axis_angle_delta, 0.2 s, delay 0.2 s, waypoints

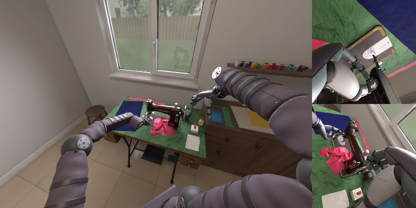R 356 -491 363, 0 0 -100, 100 0 0, 114, tips 15 -24 137, 21 109 141, 4 109 141, -13 110 136, -28 111 118. L 721 -300 126, 71 -71 0, 4 5 100, 0, tips 15 -30 140, 15 -54 141, 7 -38 65, -10 -37 58, -23 -35 52. Camera 51 -41 757, 72 -37 -59, -45 -89 0

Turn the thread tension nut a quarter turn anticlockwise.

right position: 0.0 0.0 0.0; rotation: -0.70 -0.62 -0.34 0.1
left position: 0.0 0.0 0.0; gripper: 1.0; thumb: 0.0 0.7 0.0; index: 0.0 -0.8 -0.1; middle: 0.0 0.3 1.0; ring: 0.1 0.2 0.6; little: 0.1 0.3 0.7
